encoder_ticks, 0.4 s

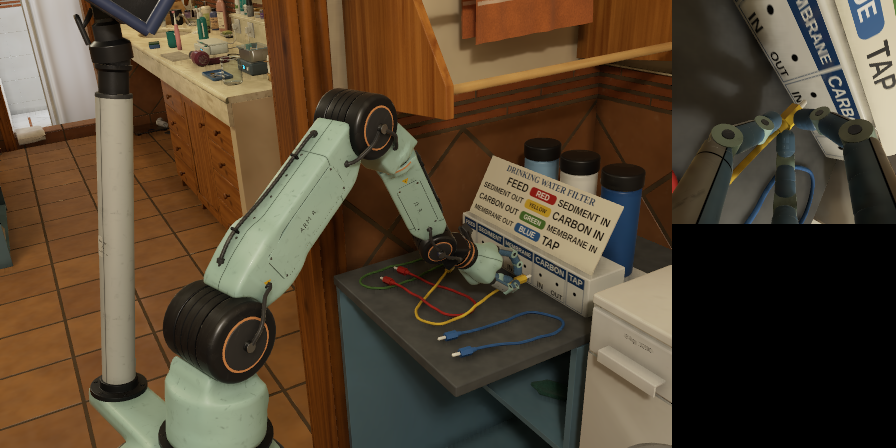R joints -4 37 102 37 -27 38, 663 -21 770, 77 -21 -61, 5 -92 39, 12, tips 0 -11 149, 16 9 146, -9 7 147. Torso joints 137. Base. Camera -432 -716 1487, 60 69 -41, 73 -68 -7
2007,2464,3211,2468,1746,2480,12,0,-11,149,16,9,146,-9,7,147,137,0,0,2048

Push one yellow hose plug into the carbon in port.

2023,2469,3196,2456,1760,2481,0,0,-8,148,16,9,146,0,-2,141,137,0,0,2048
